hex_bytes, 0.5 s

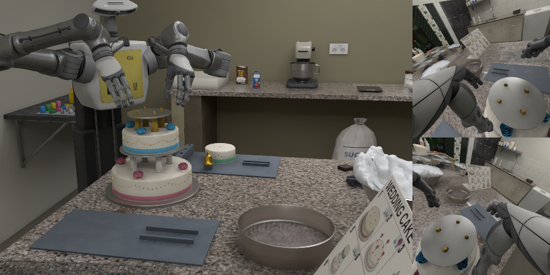R -249 248 1339, 25 96 10, 29 2 -96, 104, tips 6 -38 115, 25 141 114, 6 141 115, -11 140 111. L -111 250 1399, -25 96 -13, -54 -2 84, 89, tips 10 2 134, 26 -104 135, 7 -103 136, -11 -43 72. Base. Camera 547, 0 26 96, 100 1 0

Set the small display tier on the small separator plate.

BD45C18BC82375867900080886A86A7FF7AF84A80C7BB83C8027B183D3D081E64E963724756246800800800800800800800800800800800800800800800
